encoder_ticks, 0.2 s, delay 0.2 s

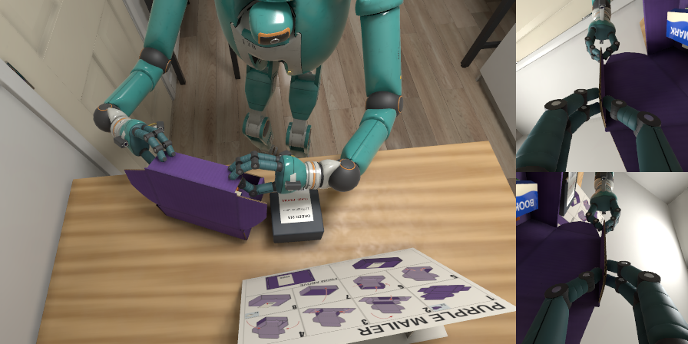R joints 38 26 1 90 113 -57 -98, 565 -99 202, 35 92 16, -48 3 88, 0, tips 0 -7 144, 12 11 146, -12 7 145. L joints 39 26 -5 91 115 -52 -99, 564 67 203, 34 -92 17, 48 2 -88, 0, tips 0 8 144, 12 -10 146, -12 -6 145. Torso joints 450. Base. Camera 809 241 789, -40 -20 -89, -30 95 -8
2484,2338,2058,3077,3333,1395,934,0,0,-7,144,12,11,146,-12,7,145,2497,2343,1992,3085,3352,1458,926,0,0,8,144,12,-10,146,-12,-6,145,450,0,0,2048

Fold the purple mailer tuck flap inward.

2488,2464,1972,3208,3202,1542,1439,0,0,-7,143,12,12,146,-12,8,145,2517,2498,1876,3217,3231,1641,1441,1,0,9,143,12,-11,146,-12,-7,144,449,0,0,2048
